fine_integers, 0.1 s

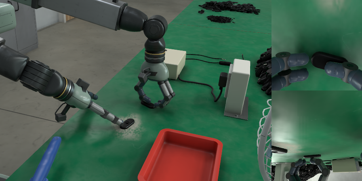R 565 112 20, 43 65 -63, -83 56 2, 126, tips 0 -76 146, 12 74 147, -12 74 147. L 683 223 8, 4 -1 -100, -96 26 -4, 20, tips 0 19 129, 12 -18 131, -12 -18 131. Camera 891 -609 475, -27 85 -44, 95 32 4
56539,11227,2003,-10725,20455,5365,12610,0,-7580,14571,1152,7380,14661,-1151,7366,14673,68342,22297,754,-18911,24778,-575,1999,0,1899,12932,1152,-1817,13067,-1152,-1802,13052

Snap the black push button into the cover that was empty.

56366,11459,555,-10388,21032,6394,11772,0,-5999,15110,1151,7355,14661,-1151,7360,14675,68456,22346,661,-18916,24787,-570,2059,0,1928,12986,1152,-1846,13080,-1151,-1830,13066
